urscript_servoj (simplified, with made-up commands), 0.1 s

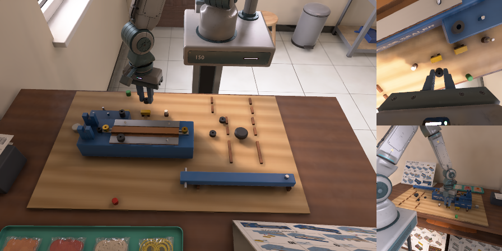R joints 24 33 -17 124 21 26 -40, 385 -252 59, 0 0 -100, -29 -96 0, 21. Torso joints 531. Base. Camera 978 -125 646, -63 2 -77, 0 100 3
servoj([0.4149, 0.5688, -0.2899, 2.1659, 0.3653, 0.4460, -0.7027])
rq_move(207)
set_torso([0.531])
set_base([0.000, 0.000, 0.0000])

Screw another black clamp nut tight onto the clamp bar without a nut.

servoj([0.4531, 0.5540, -0.2314, 2.1037, 0.2404, 0.5086, -0.9037])
rq_move(230)
set_base([0.000, 0.000, 0.0004])
